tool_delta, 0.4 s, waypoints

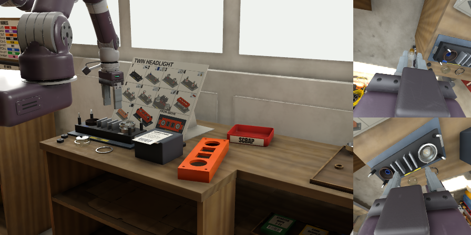R -240 333 1384, 1 100 0, 63 0 -78, 67. L -471 314 1574, 1 100 1, 84 0 -54, 24. Base. Camera 470, 0 27 96, 100 1 0

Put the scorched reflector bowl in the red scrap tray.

R473392513500500469500 L500500500500500500498 B500500500
